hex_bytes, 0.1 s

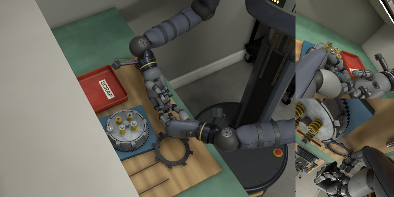R 51 990 661, 43 -21 -88, 9 98 -19, 29, tips 15 24 125, 23 68 125, 6 69 126, -10 41 63, -21 38 57. L 56 988 649, -41 23 89, 91 -1 42, 4, tips 15 -32 124, 16 -59 125, 7 -44 68, -10 -41 61, -21 -41 55. Base. Camera 1117, 0 82 57, 100 0 0

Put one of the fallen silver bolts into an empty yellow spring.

800800800800800800B3C7FE80E8008008008008008008008008008007F6811814800800800800800800FFF800800800800800800800800800800800800800800800800800800
